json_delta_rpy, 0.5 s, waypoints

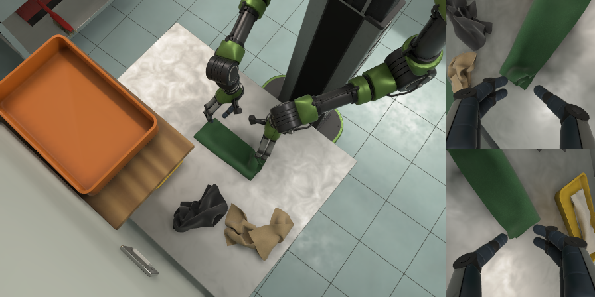R 379 -128 896, 47 -4 -88, 79 -42 44, 42, tips 0 -30 146, 12 29 147, -12 28 147. L 371 59 896, 47 4 -88, -79 -42 -44, 42, tips 0 30 145, 12 -29 146, -12 -29 147. Base. Camera 729 210 2141, -21 -19 -96, -66 75 0

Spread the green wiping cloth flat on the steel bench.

{"right": {"position": {"x": 20.8, "y": 2.1, "z": 0.5}, "rotation": {"roll": 7.7, "pitch": 12.0, "yaw": -31.4}, "thumb": {"thumb_x": 0.0, "thumb_y": -0.2, "thumb_z": -0.1}, "index": {"index_x": 0.0, "index_y": 0.4, "index_z": 0.7}, "middle": {"middle_x": 0.0, "middle_y": 0.3, "middle_z": -0.1}}, "left": {"position": {"x": 20.7, "y": -1.4, "z": 0.6}, "rotation": {"roll": -8.2, "pitch": 11.9, "yaw": 31.3}, "grip": 0.34, "thumb": {"thumb_x": 0.0, "thumb_y": 0.2, "thumb_z": -0.1}, "index": {"index_x": 0.0, "index_y": -0.4, "index_z": -0.1}, "middle": {"middle_x": 0.0, "middle_y": -0.3, "middle_z": -0.1}}, "base": {"forward": 0.1, "left": 0.0, "turn_left": 0.0}}
